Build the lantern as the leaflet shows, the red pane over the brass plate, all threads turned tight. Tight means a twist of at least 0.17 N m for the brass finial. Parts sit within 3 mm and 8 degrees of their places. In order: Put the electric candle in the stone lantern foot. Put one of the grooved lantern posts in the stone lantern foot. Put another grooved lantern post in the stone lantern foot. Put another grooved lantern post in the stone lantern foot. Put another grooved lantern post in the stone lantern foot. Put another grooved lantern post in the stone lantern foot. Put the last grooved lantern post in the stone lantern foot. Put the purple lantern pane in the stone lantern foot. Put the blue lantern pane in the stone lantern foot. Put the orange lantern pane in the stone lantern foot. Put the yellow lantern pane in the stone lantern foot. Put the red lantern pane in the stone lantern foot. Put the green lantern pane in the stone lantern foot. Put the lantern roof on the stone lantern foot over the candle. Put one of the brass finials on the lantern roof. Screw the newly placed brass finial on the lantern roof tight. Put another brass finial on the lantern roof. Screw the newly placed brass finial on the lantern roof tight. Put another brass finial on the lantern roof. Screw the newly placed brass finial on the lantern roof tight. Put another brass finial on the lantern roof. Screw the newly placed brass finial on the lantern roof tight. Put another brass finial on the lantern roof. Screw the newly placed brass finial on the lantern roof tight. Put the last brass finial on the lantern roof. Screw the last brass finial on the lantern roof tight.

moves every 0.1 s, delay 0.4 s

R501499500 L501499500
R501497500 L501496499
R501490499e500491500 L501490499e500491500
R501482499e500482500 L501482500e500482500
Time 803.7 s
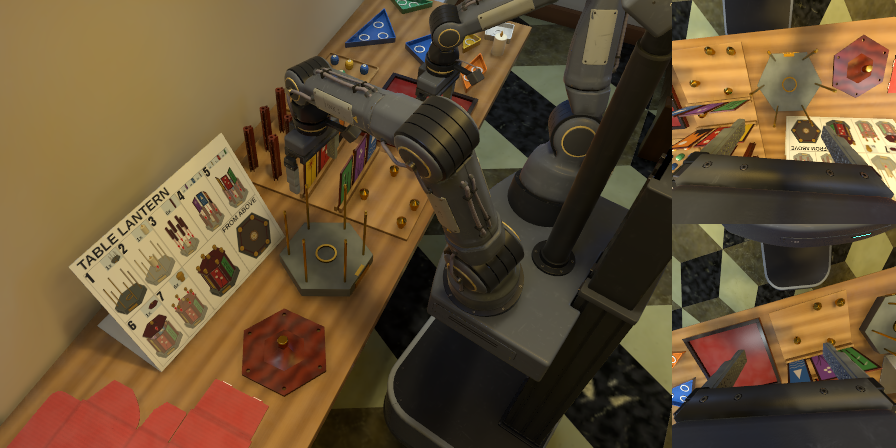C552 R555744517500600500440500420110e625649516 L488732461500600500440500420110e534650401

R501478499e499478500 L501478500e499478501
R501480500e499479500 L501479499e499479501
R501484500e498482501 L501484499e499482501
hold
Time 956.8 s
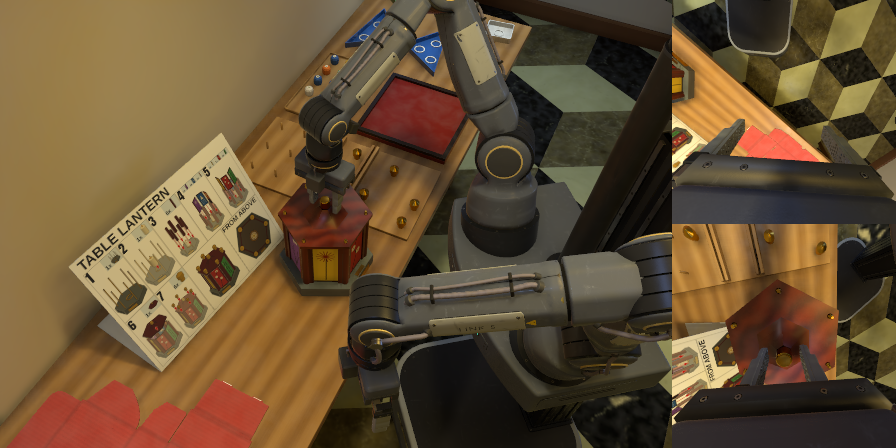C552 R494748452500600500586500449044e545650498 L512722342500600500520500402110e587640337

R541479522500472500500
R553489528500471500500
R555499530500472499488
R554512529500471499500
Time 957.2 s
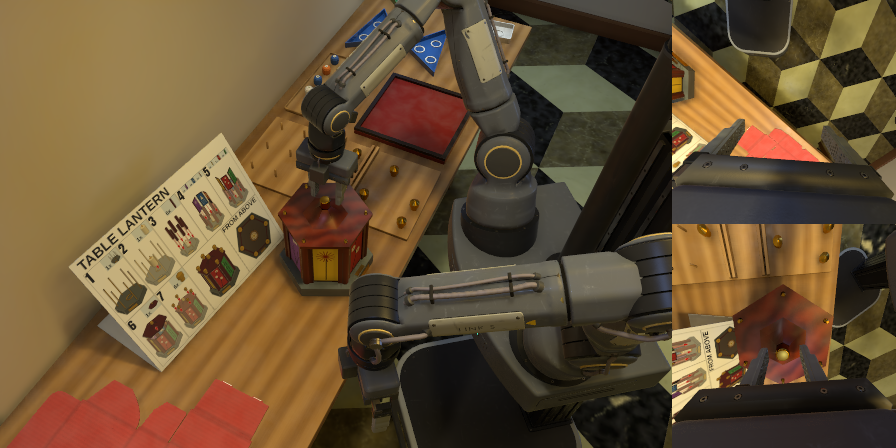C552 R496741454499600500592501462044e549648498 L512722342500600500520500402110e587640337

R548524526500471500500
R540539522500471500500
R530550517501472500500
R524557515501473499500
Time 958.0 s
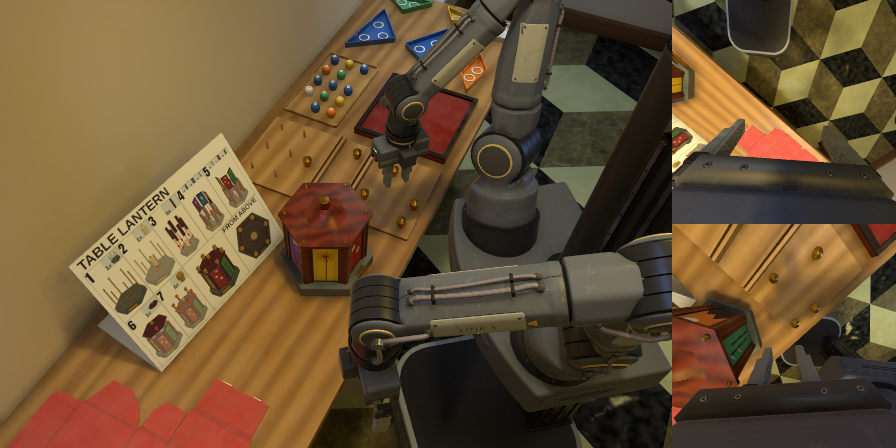C552 R533756474500600500590500544032e583637488 L512721341500600500520500402110e587640337

R503522500500498501500
R501511500
R501506500
R500503501
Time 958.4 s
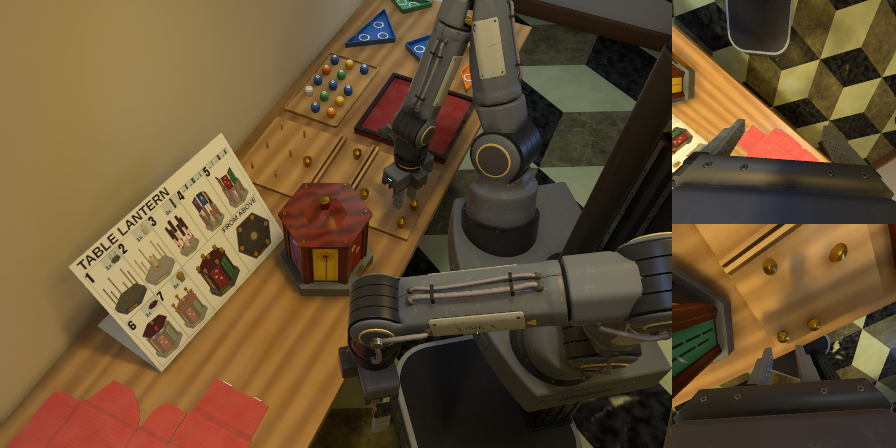C552 R539775478501600500577500564032e562645502 L512721342500600500520500402110e587640337

hold
R501500500
hold
hold
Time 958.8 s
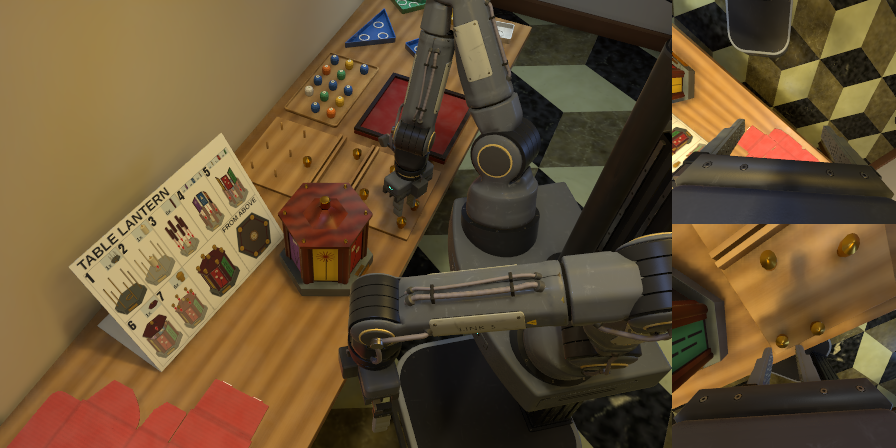C552 R539782477500600499576500565032e552651505 L512721342500600500520500402110e587640337

R500512499
R499524498
R499529498
R500525500500500500468
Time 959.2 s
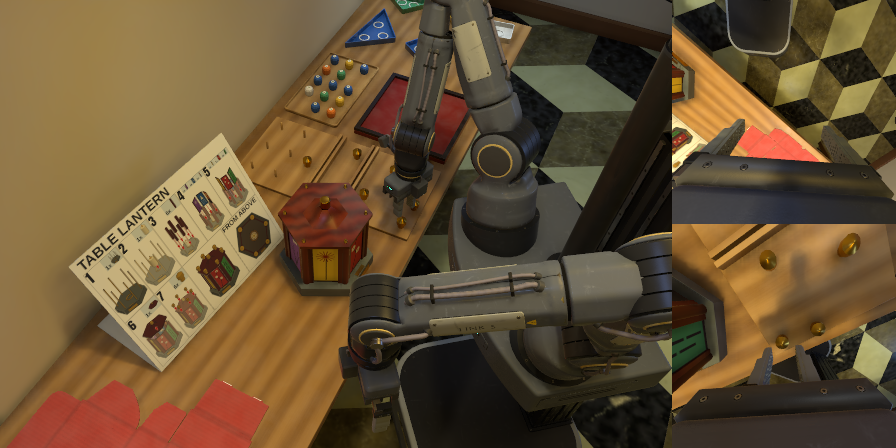C552 R539782477500600500576500565032e552651506 L512721342500600500520500402110e587640337

R502514500
hold
R501500500
hold
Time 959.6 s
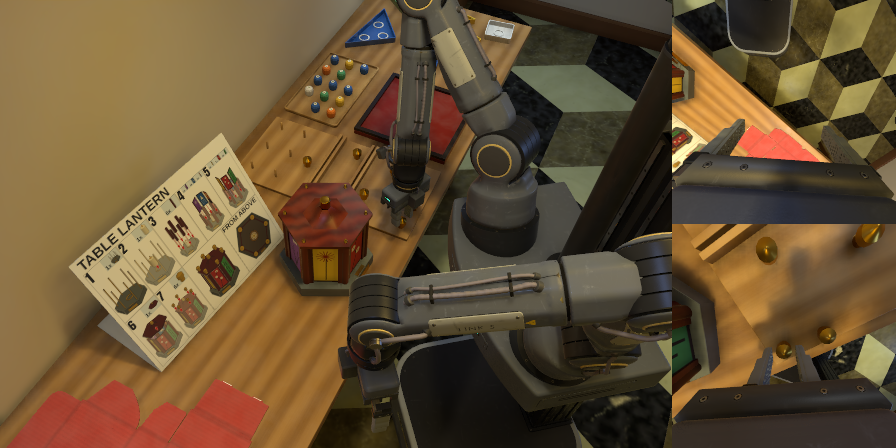C552 R539792477500600500576500565032e541661511 L512722342500600500520500402110e587640337

hold
R500497500
R501486500
R501473500
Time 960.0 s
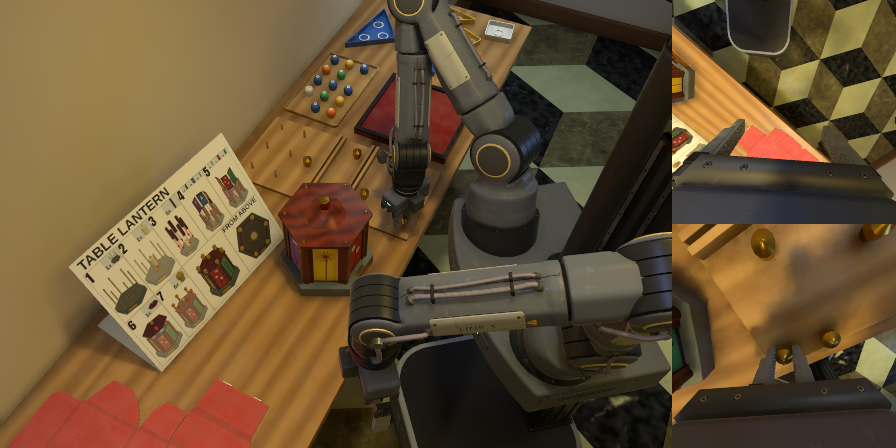C552 R539794477500600500576500565023e538666514 L512721342500600500520500402110e587640337

R500464499501499500500e537459477
R497462499e546463481
R496462500500499500500e550468482
R493461499499498500500
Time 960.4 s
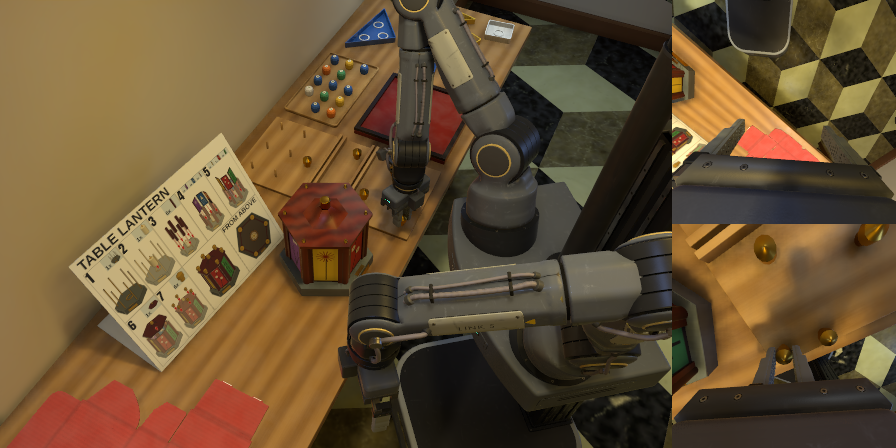C552 R539791477500600500576500565022e540663512 L512721342500600500520500402110e587640337

R489457498499496500500
R486456497500495499500
R482448497500494499500
R479445496499493500500
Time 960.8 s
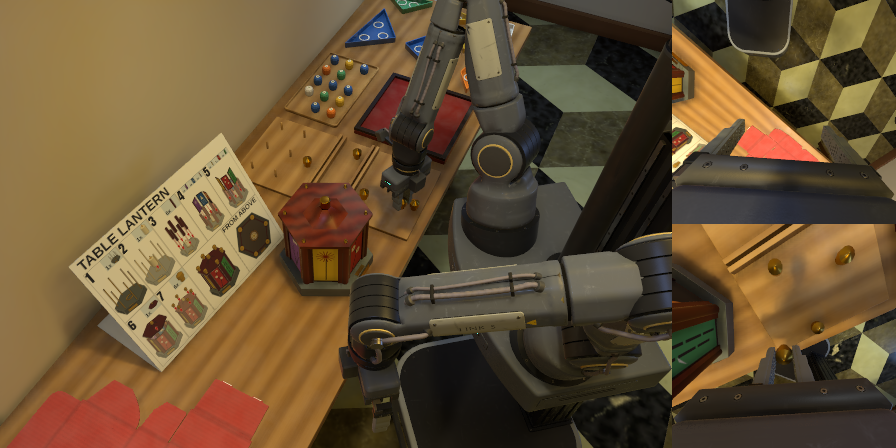C552 R537774477500600501575500567022e558647502 L512721342500600500520500402110e587640337

R472446496499493500500
R463452496499493499500
R452468495500493499500
R444484494500493500500
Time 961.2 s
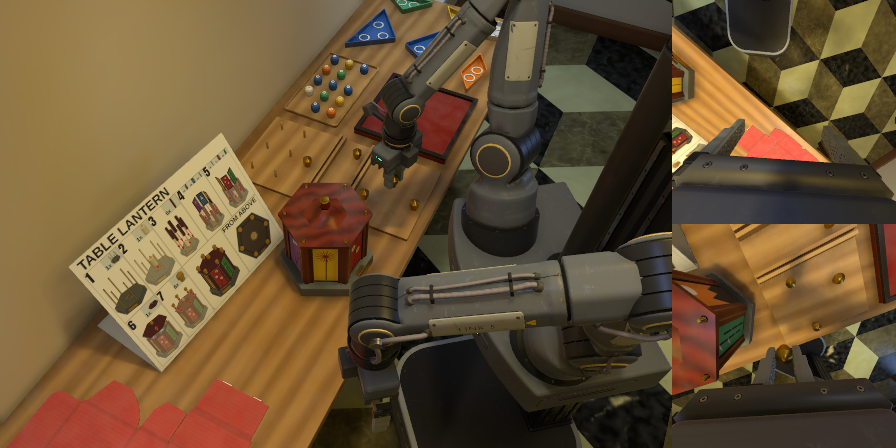C552 R530754476500600501569500572022e579638491 L512722342500600500520500402110e587640337

R438492494500493500500
R440497494500494500500
R448504494500495501500
R462511495500496501500
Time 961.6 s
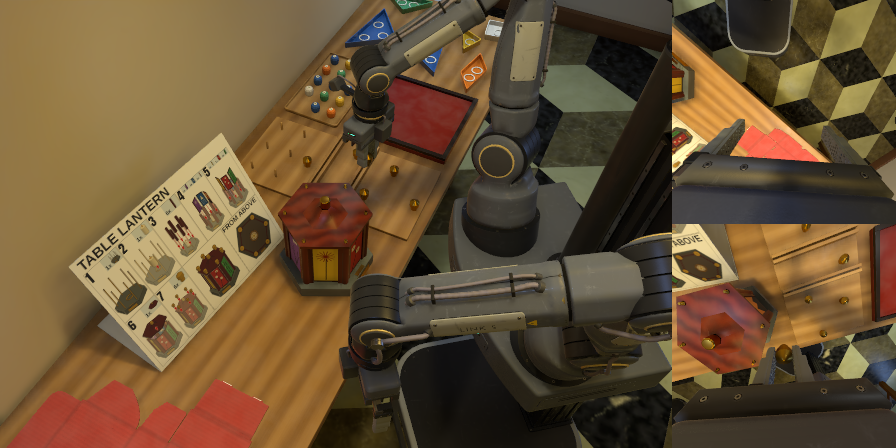C552 R512736474500600500561500579022e580638491 L512721341500600500520500402110e587640337

R476517498500497501500
R488521499
R497517500
R501510500
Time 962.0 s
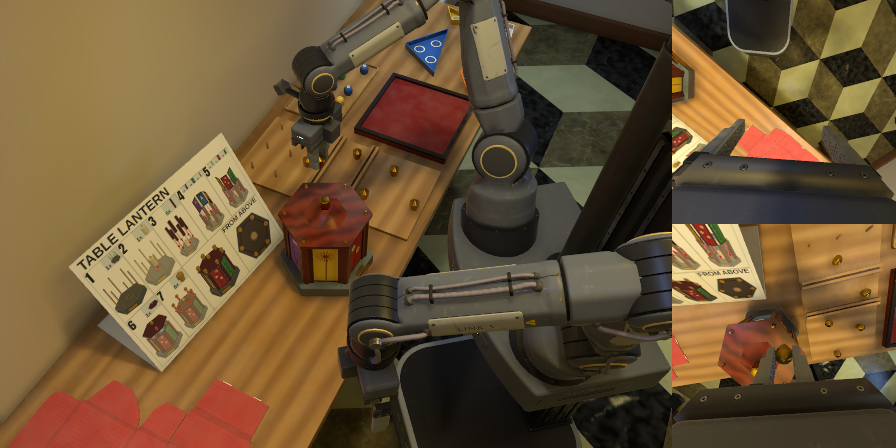C552 R488736471501600500554500584022e557646500 L512722342500600500520500402110e587640337

R501506500
R501505500
R501504500
R501503500
